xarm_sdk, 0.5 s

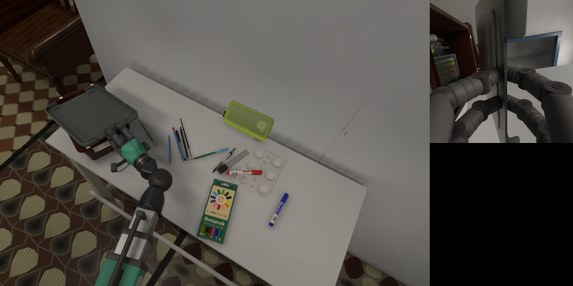R 199 715 214, -52 85 4, 12 3 99, 0, tips 19 -5 145, 18 7 146, -18 7 146, -18 -5 145. Camera 362 119 1025, 17 50 -85, 97 -24 5
arm.set_servo_cartesian([199.0, 715.2, 213.7, 87.9, -7.0, -148.5])
arm.set_gripper_position(0)
arm.move_thumb(18.5, -4.8, 144.6)
arm.move_index(18.4, 6.8, 145.9)
arm.move_middle(-18.4, 6.6, 146.2)
arm.move_ring(-18.4, -5.1, 145.0)

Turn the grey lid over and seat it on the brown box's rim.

arm.set_servo_cartesian([185.0, 729.2, 244.0, 76.1, -48.7, -140.9])
arm.set_gripper_position(3)
arm.move_thumb(19.0, 19.1, 128.7)
arm.move_index(18.4, -31.2, 116.9)
arm.move_middle(-18.4, -32.4, 116.2)
arm.move_ring(-18.4, 29.9, 120.0)
